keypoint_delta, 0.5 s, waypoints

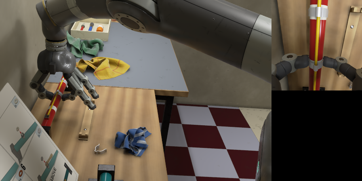R -205 511 830, 0 100 0, 100 0 2, 21, tips 0 -25 157, 30 115 165, 0 19 159, -30 111 168. Base. Camera 586, 4 48 87, 100 -9 0

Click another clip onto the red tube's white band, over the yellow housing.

R500506501515500500485500500t500516493i500485510m500478488r500498501 B500500500
